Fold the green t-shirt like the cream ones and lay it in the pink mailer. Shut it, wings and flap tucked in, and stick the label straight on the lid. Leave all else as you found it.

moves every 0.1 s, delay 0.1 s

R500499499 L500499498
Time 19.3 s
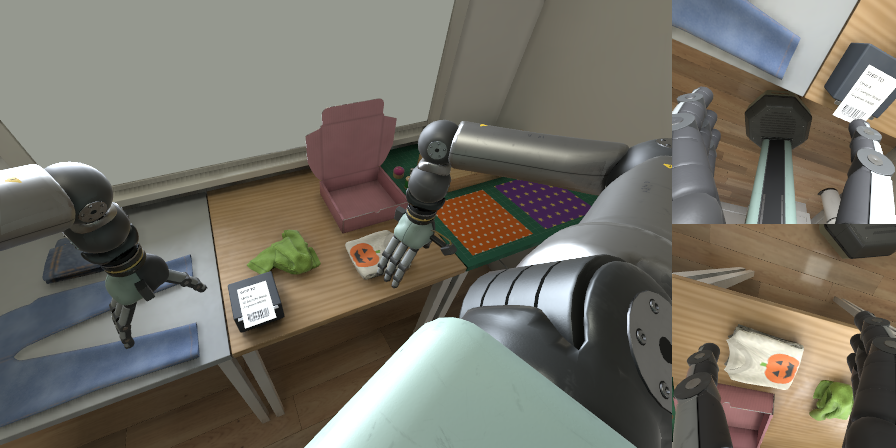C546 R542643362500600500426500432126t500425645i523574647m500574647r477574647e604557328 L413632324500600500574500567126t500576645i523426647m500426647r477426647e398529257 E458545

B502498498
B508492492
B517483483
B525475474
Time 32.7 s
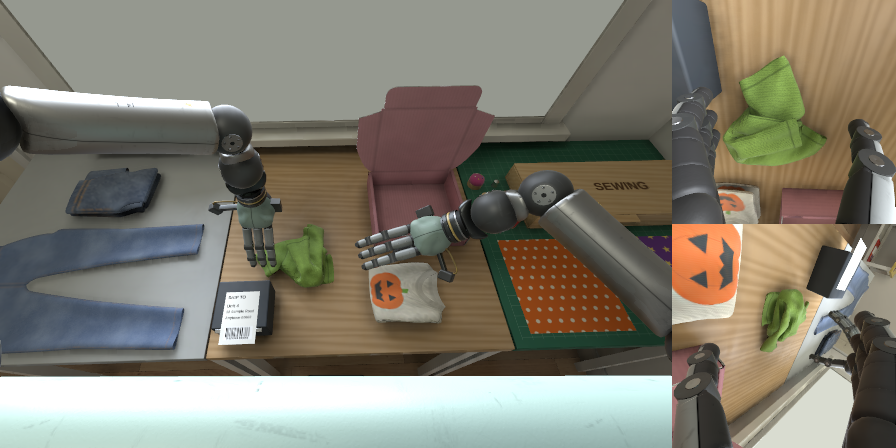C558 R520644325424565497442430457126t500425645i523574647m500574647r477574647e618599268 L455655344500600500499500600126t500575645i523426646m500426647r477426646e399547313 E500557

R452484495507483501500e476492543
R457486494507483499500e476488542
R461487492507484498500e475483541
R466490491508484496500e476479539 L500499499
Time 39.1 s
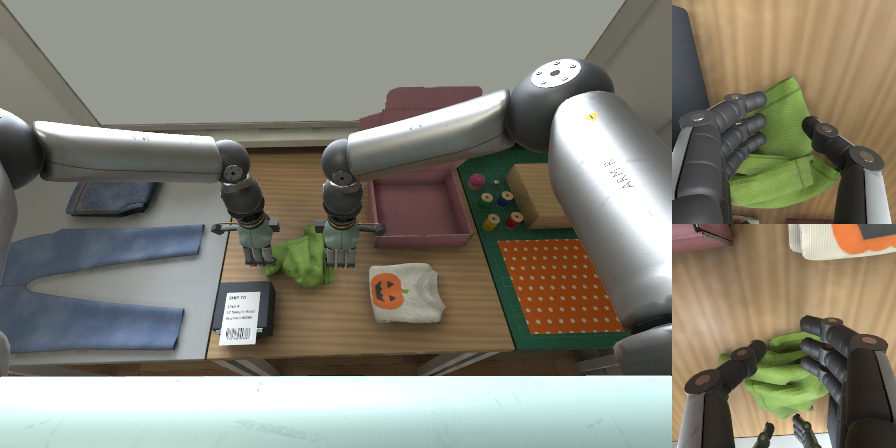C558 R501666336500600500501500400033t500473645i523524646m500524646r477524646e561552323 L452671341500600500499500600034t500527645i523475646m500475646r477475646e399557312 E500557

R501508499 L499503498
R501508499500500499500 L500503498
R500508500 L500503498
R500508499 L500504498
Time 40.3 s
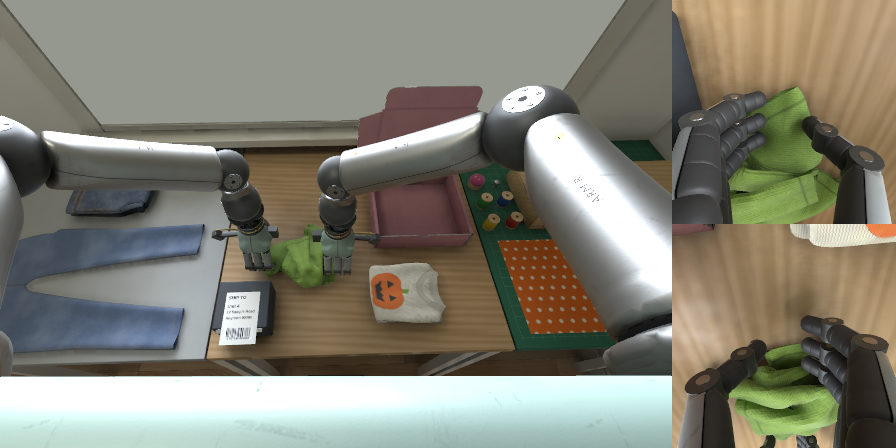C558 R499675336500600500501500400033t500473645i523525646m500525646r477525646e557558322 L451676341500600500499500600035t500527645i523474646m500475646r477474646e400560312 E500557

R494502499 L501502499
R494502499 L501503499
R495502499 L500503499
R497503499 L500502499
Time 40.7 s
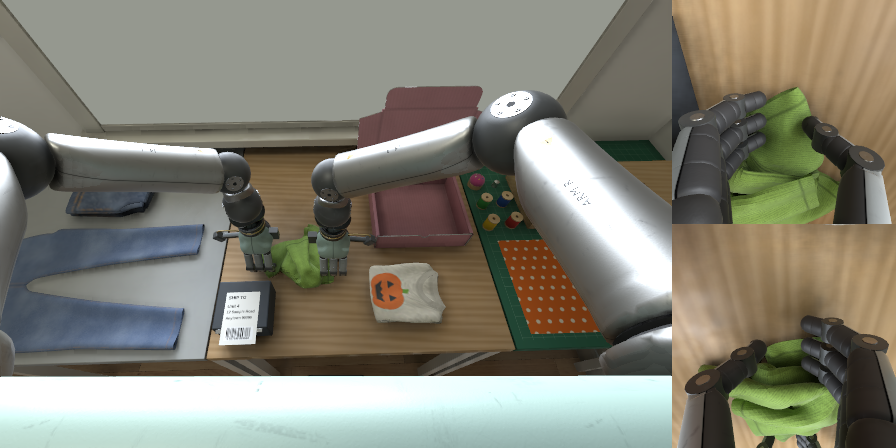C558 R496677336500600500501500400033t500473645i523525646m500525646r477525646e554560322 L451677341500600500499500600035t500527645i523474646m500475646r477475646e400561312 E500557

R499504499 L500502499
R500504499 L500503499r500499501
hold
hold
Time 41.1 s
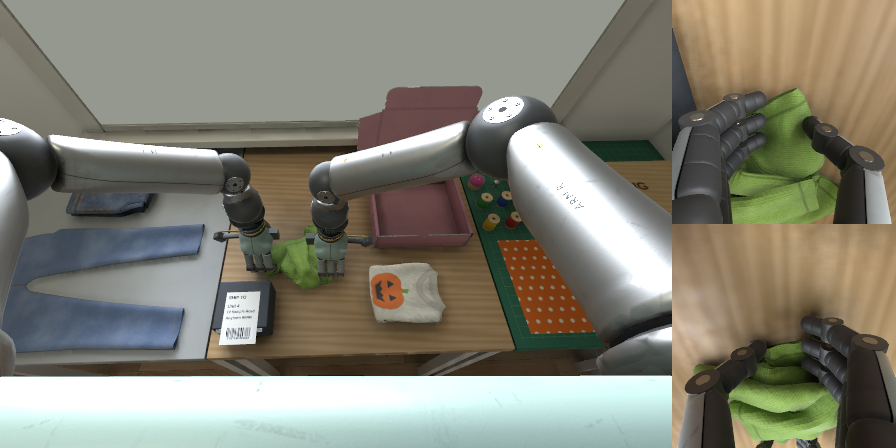C558 R495679336500600500501500400033t500473645i523525646m500525646r477525646e552561322 L451678341501600500499500600035t500527645i523474646m500475646r477475646e400561312 E500557

Lr500499502
hold
Rm500501501r500501501
L500502499501500501500
R501500500 Lr500498501
hold
hold
Lr500498502
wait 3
Lr500497501
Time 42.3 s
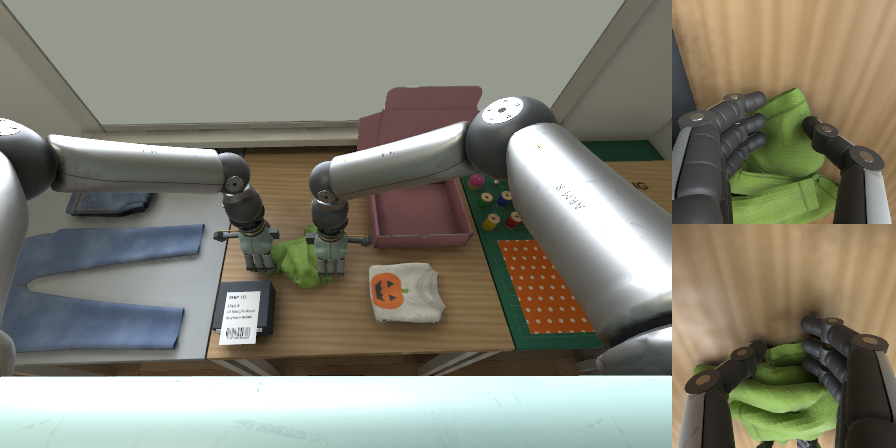C558 R495679336500600499501499400034t500473645i523525646m500525647r477525647e553561322 L451678341501600500499500600035t500527645i523474646m500475647r477475646e400561312 E500557

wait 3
Rr500500499
hold
Rt500502500i500499501m500498500r500498500 Lt500499500i500502500m500502500r500501501
R501501500t500503499i500499500 L500502498t500497500i500501500r500501500
Rt500508498i500496499m500495499r500496499 Lt500490498i500505499m500505499r500505499
Rt500515495i500492498m500491498r500492498 L500501499t500482494i500509498m500510498r500510498
Rt500521492i500489497m500488497r500488497 Lt500476490i500513496m500513496r500513496
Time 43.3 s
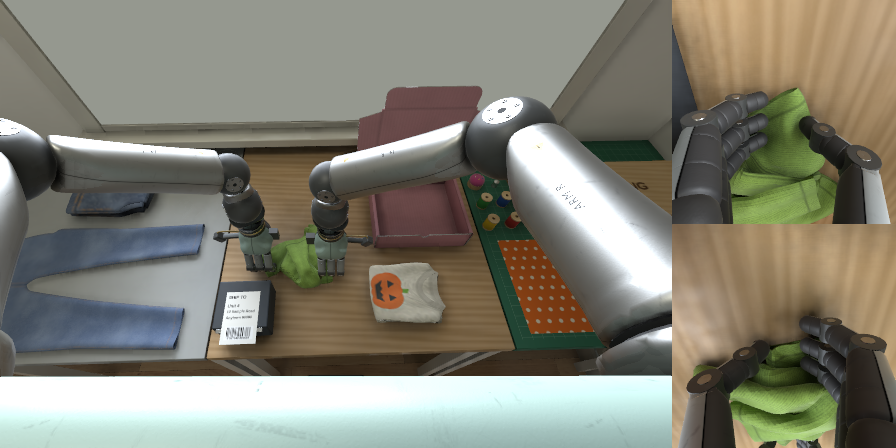C558 R495679336500600499501499400026t500478644i523522646m500522646r477523646e553561322 L451678341501600500499500600026t500522644i523477646m500478646r477477646e400561312 E500557

Rt500520492i500489497m500488497r500488497 Lt500480492i500512497m500512497r500512497
Ri500491498m500491498r500491498 Lt500488496m500508498r500509498
Rt500504500i500495500 Lt500497500i500504500r500504500
Rt500497503i500499501m500499501r500499501 Lt500501502i500501501m500504500r500501501
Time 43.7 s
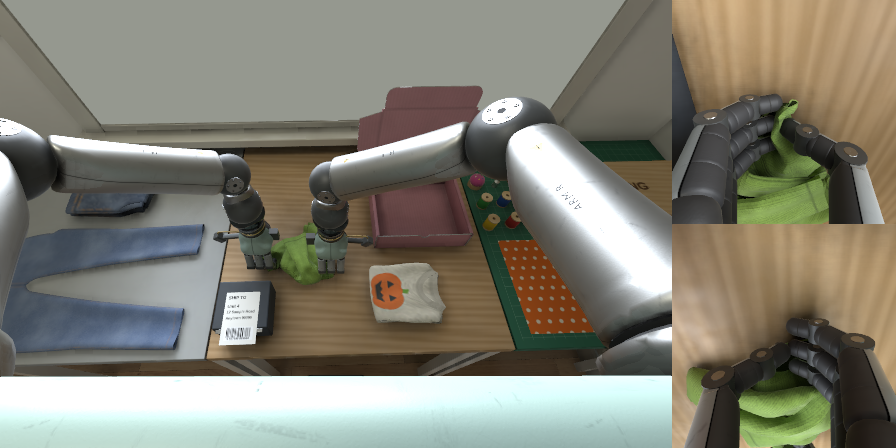C558 R495679336500600499501499400000t500497637i523510643m500511644r477510643e553562322 L451678341500600500499500600001t500505638i523490643m500486644r477490643e400561312 E500557

Rt500494505i500502502m500500501r500501502 Lt500504503i500499502m500503500r500499502
Rt500494504m500500501r500502502 Lt500504503m500503500
R501500499t500495503 Lt500504503i500499501m500502500r500499502
Rt500499502i500500501m500499501r500500501 L501500499t500498500i500502500m500504500r500501501
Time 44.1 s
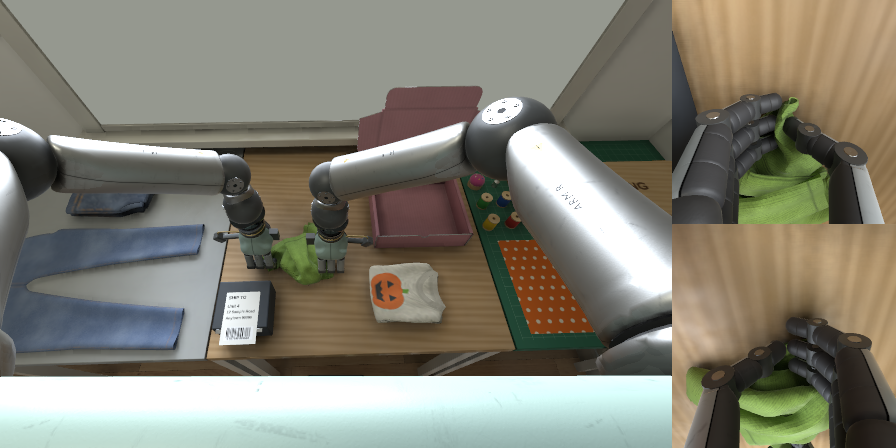C558 R495679336500600500501500400000t500493641i523511645m500511645r477511645e553562322 L451678341500600500499500600003t500508641i523489645m500487645r477490644e400561312 E500557

Rt500500501
Rt500506498i500496499m500496499r500497499 Lt500490496i500506498m500507498r500505499
Rt500510495i500494497m500494498r500494498 Lt500489495i500506498m500508497r500505498
Rt500516492i500490497m500491497r500491497 Lt500485492i500508497m500511496r500507497
Rt500515492i500491497m500490496r500491497 Lt500484492i500507498m500512496r500507498
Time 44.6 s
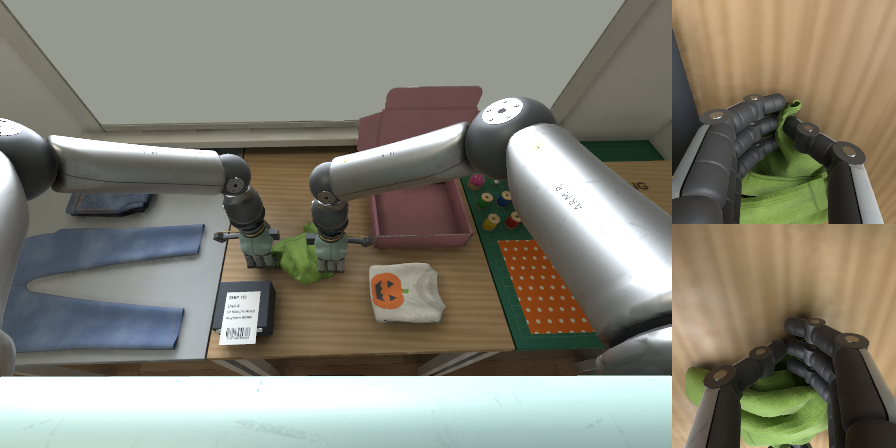C558 R495679336500600500501500400000t500494641i523508644m500509645r477508644e553562322 L451678341500600500499500600001t500507641i523493644m500488646r477493644e400561312 E500557

Rm500489496 Li500506498
Rt500513493i500496499m500488496r500495499 Lt500484491i500505498m500514495
Rm500487495 Lr500505498
Rt500513493i500498500 Lt500484491i500503499m500515494
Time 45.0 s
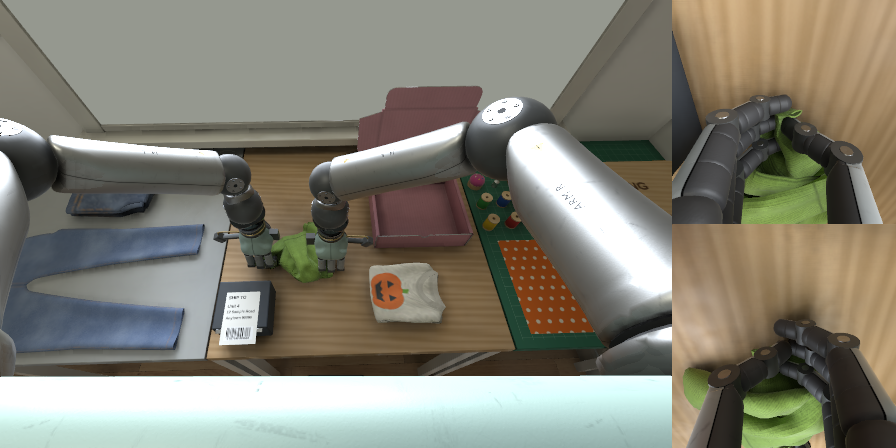C558 R495679336500600500501500400000t500499640i523500642m500510646r477500642e553562322 L451678341500600500499500600000t500505641i523498642m500487646r477497643e400561312 E500557

Rm500485495
Ri500498500r500499500
Rt500513492r500498499 Li500502500
Rm500484494 Lm500516495
Rt500514492i500499499 Lr500504499
Rr500499500 Lt500484491i500502499
Lm500517494r500505499
Lr500505498
Ri500499500m500483494
R501500499m500484495
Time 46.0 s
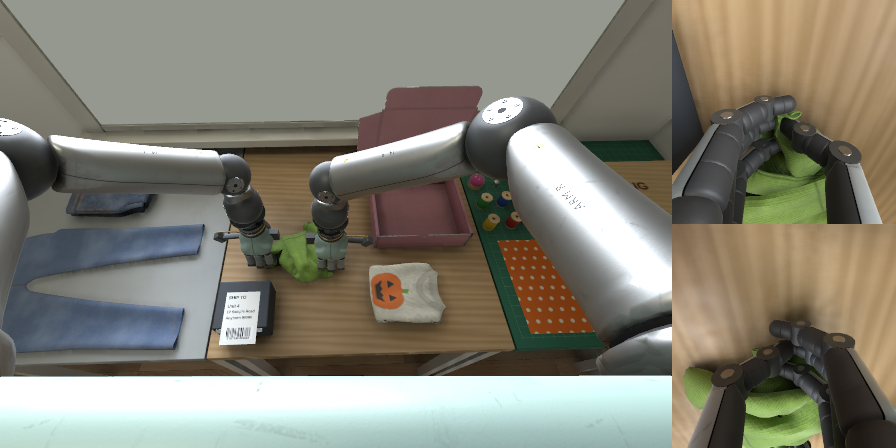C558 R495679336500600500501500400000t500500641i523496641m500511647r477496641e553561322 L451678341500600500499500600000t500504642i523501642m500487647r477499643e400561312 E500557

R501496499t500509495i500503502m500486495r500503501
R501491500t500499501i500508504m500492498r500508504
R501491501t500487504i500515505m500500499r500515505
R501495501t500483504i500517504m500504499r500517504
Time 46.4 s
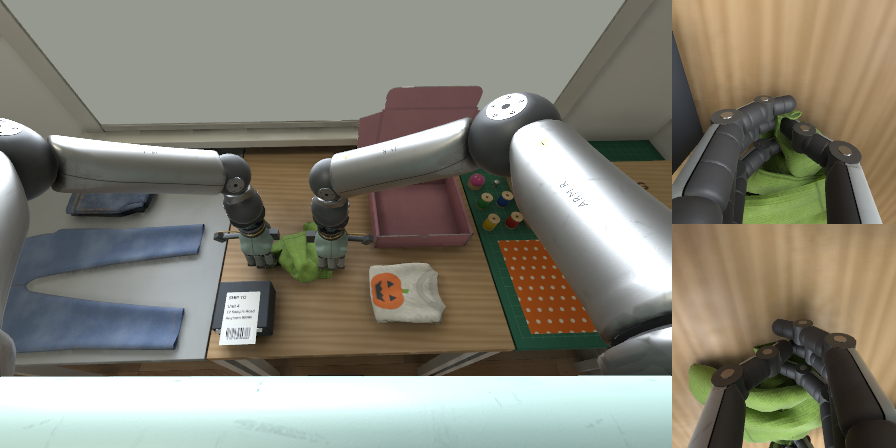C558 R495676337500600500501500400000t500498642i523501644m500511647r477501644e553560322 L451678341500600500499500600000t500504642i523501642m500487647r477499643e400561312 E500557

R501498501499500501500t500483502i500516502m500508499r500516502 Lt500483490
R501498502t500485501i500514501m500511500r500514501
R501498503498500500500t500486500i500512500m500512500r500512500
R501498503 Li500502499
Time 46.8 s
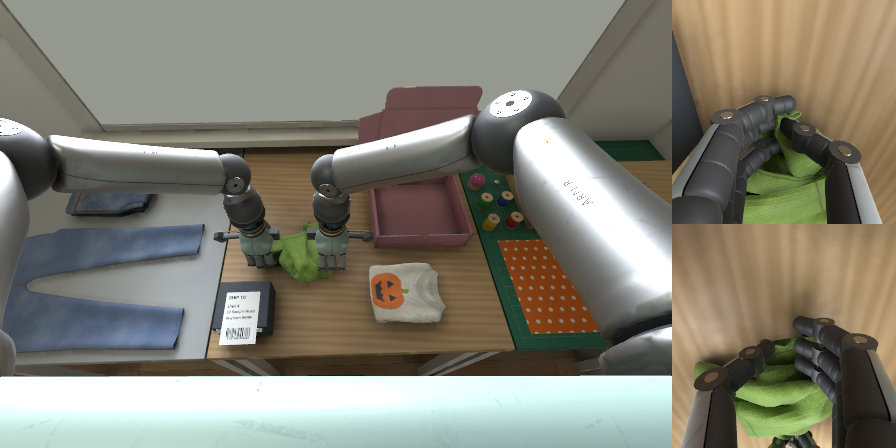C558 R495676338500600498501498400021t500480645i523519647m500519646r477519647e554560322 L451678341500600500499500600000t500504642i523501642m500487647r477499643e400561312 E500557

R501497502499500500500t500494500i500505500r500505500
R502497502499500500500
R502498503498500500500
R502499502 Li500501500
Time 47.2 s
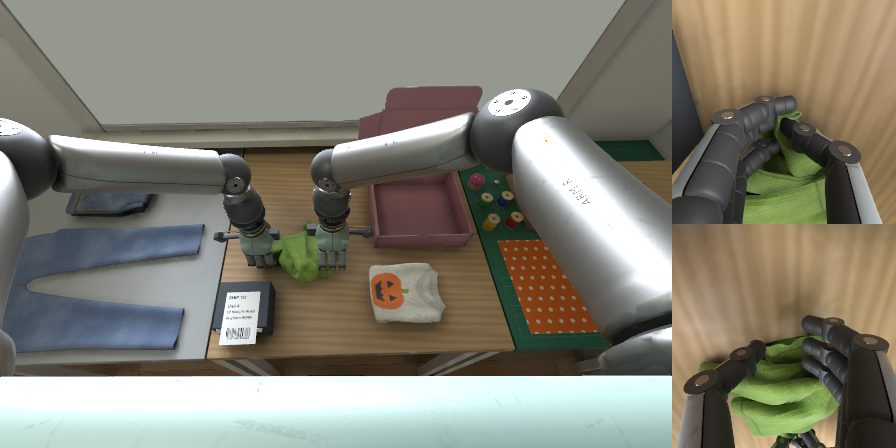C558 R496675339500600496501496400035t500473645i523526646m500526646r477526646e553559322 L451678341500600500499500600000t500504642i523502641m500487647r477499643e400561312 E500557

R502499501499500500500
R502498501499500500500 Lm500518494
R501498501
hold
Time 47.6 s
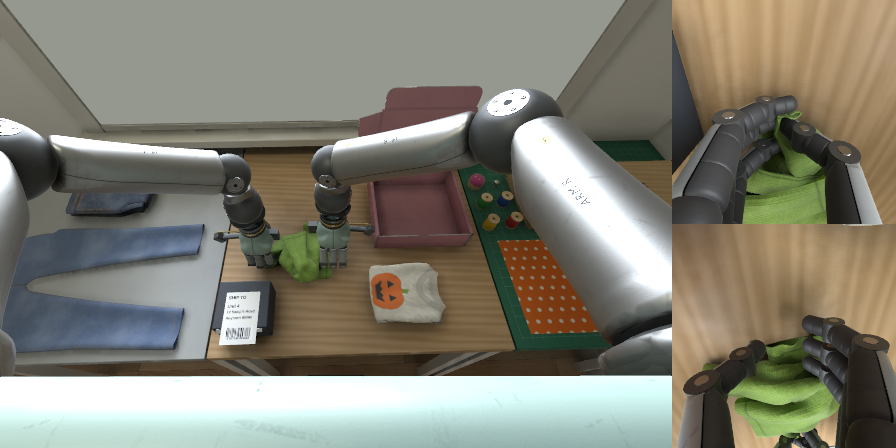C558 R496675340500600494501494400036t500472645i523526646m500526646r477526646e553559322 L451678341500600500499500600000t500504642i523502642m500487647r477499643e400561312 E500557

Lr500505498
hold
Lm500518493
Rt500501500i500499500m500499500r500499500
R501500496t500503500
R500501493t500501500
R499502492
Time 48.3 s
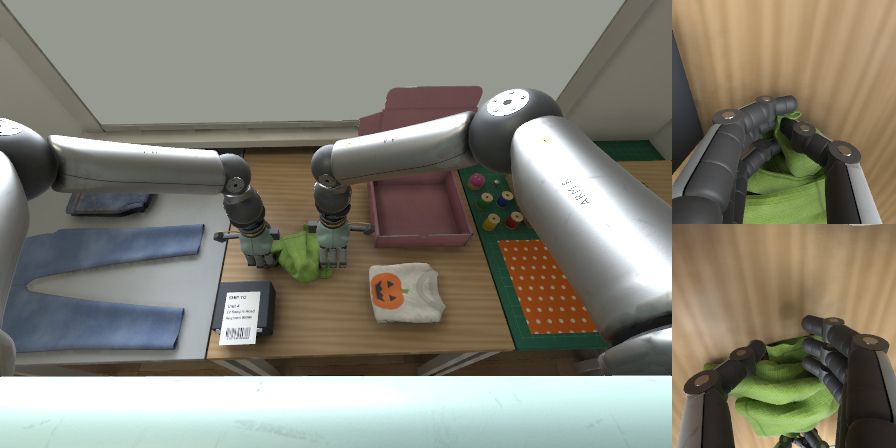C558 R496675340500600494501494400034t500473645i523525646m500525646r477525646e553559322 L451678341500600500499500600000t500504642i523502642m500487647r477500643e400561312 E500557

R499502492
R498502493
R497503495
R495503496
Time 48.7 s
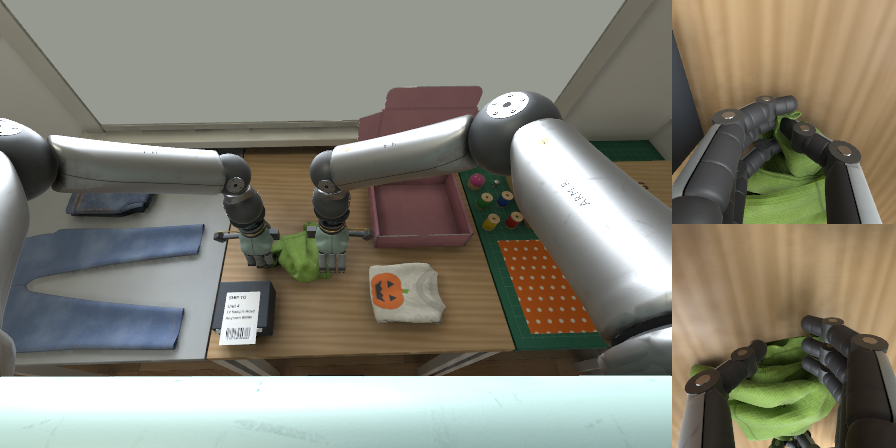C558 R495676337500600494501494400033t500474645i523525646m500525646r477525646e553560322 L451678341500600500499500600000t500504642i523502642m500487647r477500643e400561312 E500557

R494503498
R495504499
R498504499
R499504499
